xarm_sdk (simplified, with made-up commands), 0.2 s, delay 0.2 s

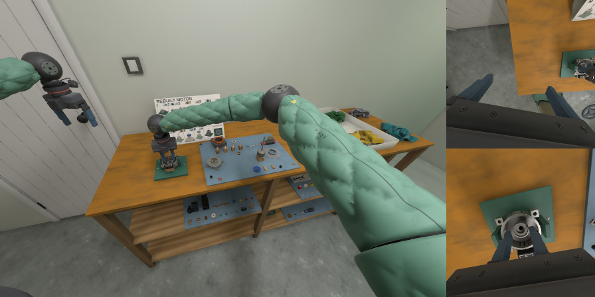R 702 340 922, 0 0 -100, 32 -95 0, 36. L 657 652 1148, 0 0 -100, 0 -100 0, 110. Camera 149 16 1460, 78 5 -63, 7 -100 1
right.set_servo_cartesian([702.0, 340.0, 922.4, 179.9, -0.1, 18.4])
right.set_gripper_position(278)
left.set_servo_cartesian([656.7, 651.8, 1148.2, 180.0, 0.1, 0.0])
left.set_gripper_position(850)

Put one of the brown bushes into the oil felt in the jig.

right.set_servo_cartesian([741.6, 317.5, 968.9, 179.9, -0.1, 18.4])
left.set_servo_cartesian([656.0, 651.7, 1148.8, 180.0, 0.1, 0.0])
